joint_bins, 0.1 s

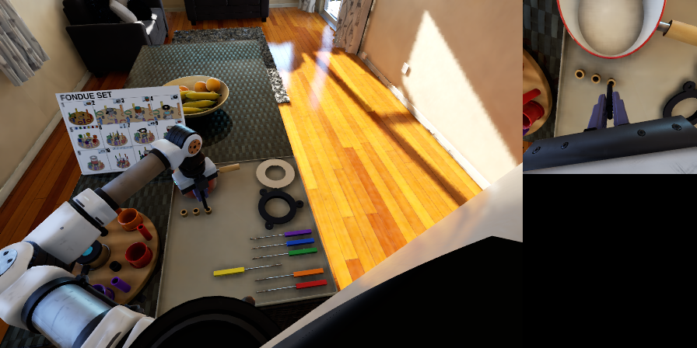R joints -44 79 92 109 101 91 -73, 702 -94 836, 1 0 -100, 14 -99 0, 11. Torso joints 647. Base. Camera 238 -39 1435, 57 -33 -76, -50 -87 0

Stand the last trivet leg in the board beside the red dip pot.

119 132 124 133 122 131 135 0 128 128 128 128
